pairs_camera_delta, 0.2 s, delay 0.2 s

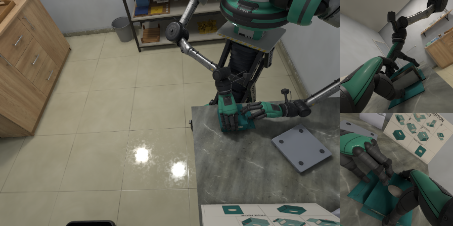R 293 22 902, 26 56 79, 5 80 -59, 96, tips 16 -22 117, 21 110 122, 4 106 125, -13 105 122, -29 105 102. L 363 8 890, -70 41 59, 71 36 60, 57, tips 15 -12 125, 24 -84 125, 6 -84 125, -10 -40 66, -21 -39 60. Base. Camera 834, -12 -54 -83

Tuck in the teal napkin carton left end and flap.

R: position x=+2 y=+2 z=+6 rotation rx=+0.3 ry=+0.0 rz=-0.1 thumb thumb_x=-2 thumb_y=+6 thumb_z=+2 index index_x=+0 index_y=-11 index_z=+4 middle middle_x=+0 middle_y=-3 middle_z=+0 ring ring_x=+0 ring_y=-4 ring_z=+1 little little_x=+0 little_y=-3 little_z=+2 | L: position x=+2 y=+4 z=+6 rotation rx=+0.1 ry=-0.1 rz=+0.0 grip=+5 thumb thumb_x=+0 thumb_y=+6 thumb_z=+0 middle middle_x=+0 middle_y=+0 middle_z=+0 ring ring_x=+0 ring_y=+0 ring_z=-1 little little_x=+0 little_y=+0 little_z=+0 | base forward=+0 left=+0 turn_left=+0.0
